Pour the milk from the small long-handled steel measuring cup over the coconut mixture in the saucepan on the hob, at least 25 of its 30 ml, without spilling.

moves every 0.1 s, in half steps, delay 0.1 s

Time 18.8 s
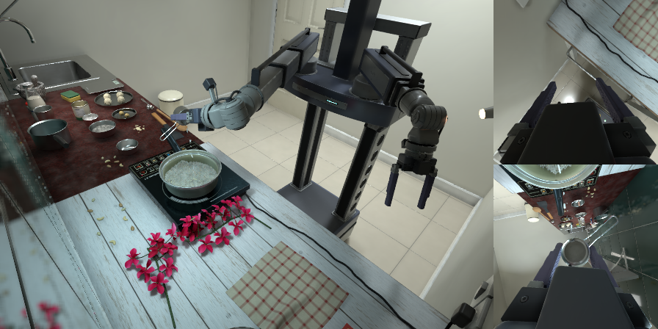C537 R454597436433538563426472438052e506573420 L617632383497594467400500507080e620573428

hold
hold
hold
hold
hold
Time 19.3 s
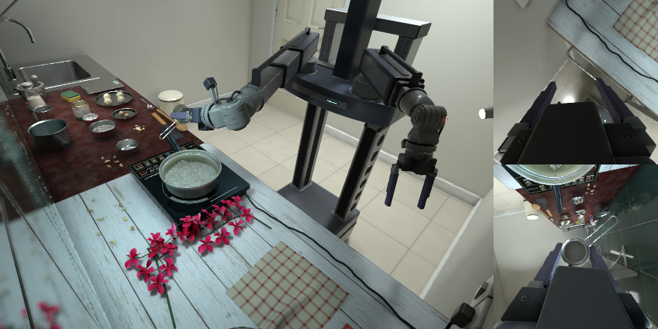C537 R454596436432537564427472438052e506573420 L617632383497594467400500507080e620573428

R499498503
hold
hold
R499498503
hold
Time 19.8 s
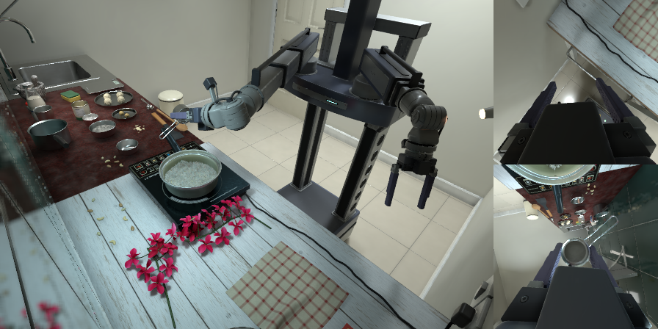C537 R454596437432537564426472438052e506573420 L617632383497594467400500507080e620573428

hold
hold
hold
hold
hold
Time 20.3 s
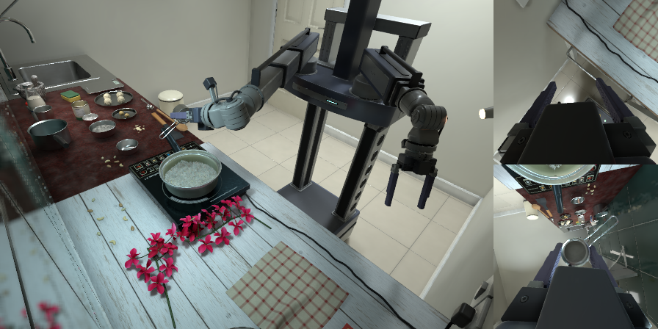C537 R454596437432537564426472438052e506573420 L617632383497594467400500507080e620573428

R499498503
R499502503499500498500
R497508503497500497500
R495522504489500493500
R496540506481500488500
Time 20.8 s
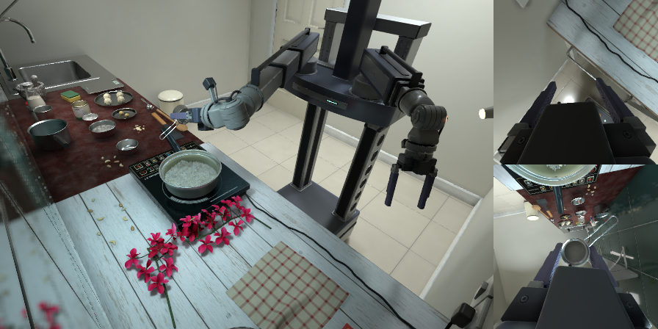C537 R454598437433539563426473439052e505573421 L617632383497594467400500507080e620573428

R496560506470500481500
R496574508462500478500
R495580508457502476500
R494578507454504474500 L499496503
R495574504450504476500
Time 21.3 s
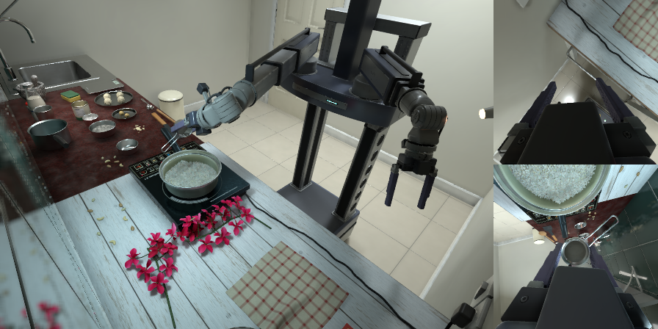C537 R453614438442566548421468448052e499573432 L617632383497594467400500507080e620573428

R497564503450506476500
R498556505450508476500
R499548503452508475500
R499540503452510475500
R498530501454510474500
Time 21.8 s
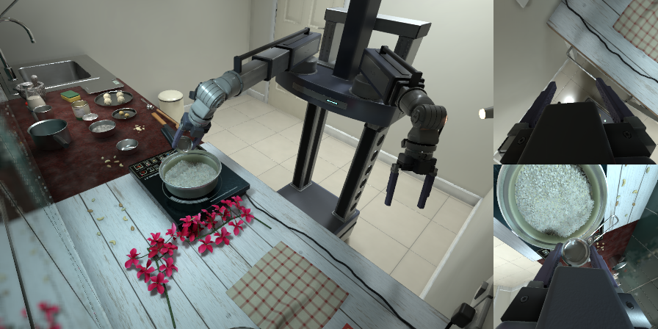C537 R452629439461590518411468467052e489573451 L617632383497594467400500507080e620573428

R498522501454510474500
R500512500456510474500
R499504503455512472500
R496496508457514471500
R485488523458520473500
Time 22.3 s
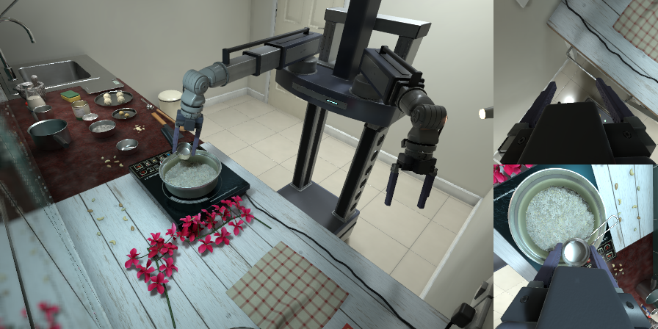C537 R452634439482597483403480487052e478573471 L617632383497594467400500507080e620573428

R474480540460528474500
R458478565466536478500
R445480582475544484500
R436488597485548493500
R432492602492550496500
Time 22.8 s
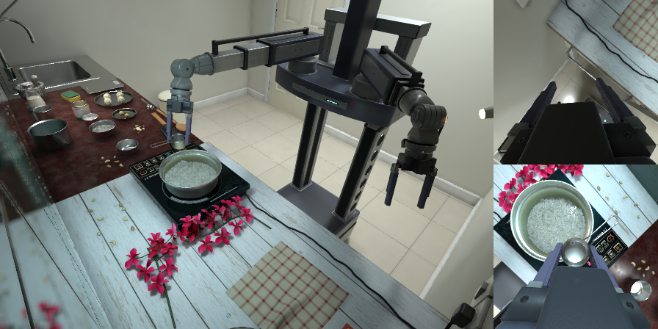C537 R442629453490591459402499520052e468573497 L617632383497594467400500507080e620573428

R430496603497550499500
R429498606500552500500
R427500606503552501500
R429500606502552499500
R430498605500550500500
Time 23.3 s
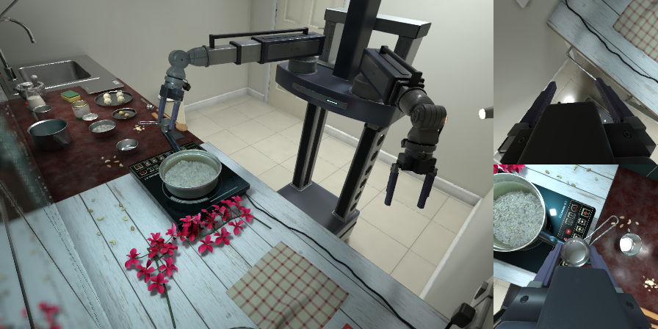C537 R425629480474590465420500561052e462573515 L617632383497594467400500507080e620573428

R430498605501550502500
R430498605501550502500
R429500606502552499500
R430500605502552499500
R430498605500552500500
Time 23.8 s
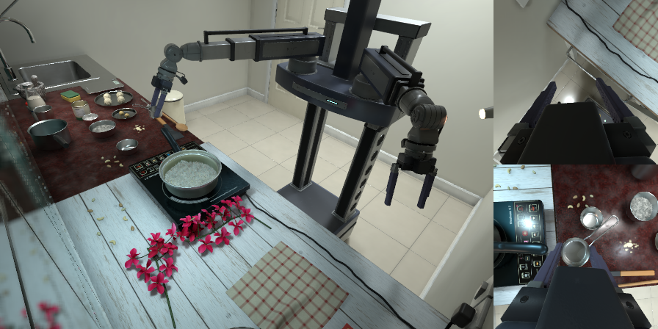C537 R407629506461590480454500589052e454573529 L617632383497594467400500507080e620573428

R432498602501550502500
R438498596503546501500
R447498582502538499500
R461498562500530500500
R477498536500518500500
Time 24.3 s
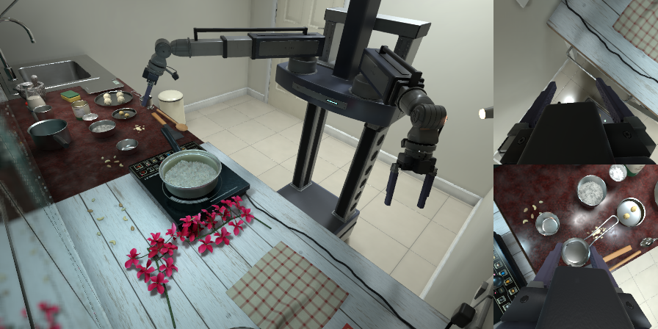C537 R392629530457590496491500600052e443573539 L617632383498594467400500507080e620573428

R490498519500510500500
R496498506
hold
R500498500
hold
